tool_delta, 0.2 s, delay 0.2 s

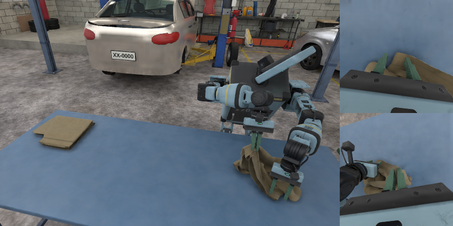R 368 560 670, -8 91 -41, -98 0 21, 6. L 479 734 577, -16 95 -25, -84 0 54, 46. Base. Camera 1588, 1 51 86, 100 -2 0

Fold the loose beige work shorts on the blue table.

R500500500500500500501 L494501514 B500500500
